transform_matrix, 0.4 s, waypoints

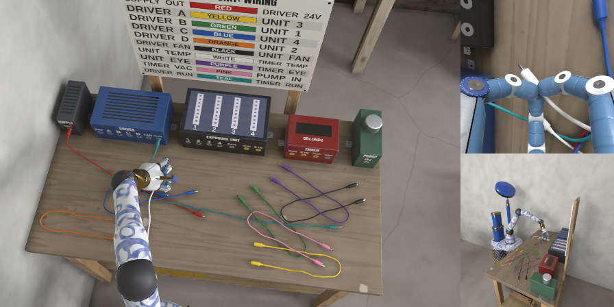R 614 85 48, 49 -27 -83, -72 40 -56, 2, tips 0 -8 130, 10 4 132, -8 3 133. Base. Camera 62 -193 1478, 41 5 -91, 12 -99 0
matrix: -0.483 -0.723 0.494 0.614 -0.876 0.398 -0.273 0.085 0.001 -0.565 -0.825 0.048; gripper: 0.002; thumb: 0.000 -0.008 0.130; index: 0.010 0.004 0.132; middle: -0.008 0.003 0.133
base: 0.000 0.000 0.000

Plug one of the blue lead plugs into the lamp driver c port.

matrix: -0.580 -0.708 0.403 0.583 -0.815 0.503 -0.290 0.081 0.003 -0.496 -0.868 0.095; gripper: 0.000; thumb: 0.000 -0.005 0.128; index: -0.002 -0.001 0.125; middle: 0.003 -0.002 0.124
